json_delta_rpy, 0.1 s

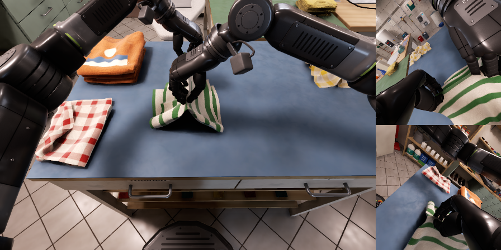R 439 0 973, 0 0 -100, 7 100 0, 0, tips 16 42 122, 21 56 125, 4 55 124, -12 52 122, -28 54 109. L 594 -1 972, 0 0 -100, -4 100 0, 0, tips 16 -42 123, 21 -56 125, 4 -55 124, -12 -52 122, -28 -53 109. Base. Head 0 49. Camera 122 0 1304, 58 0 -82, 0 -100 0

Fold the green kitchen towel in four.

{}
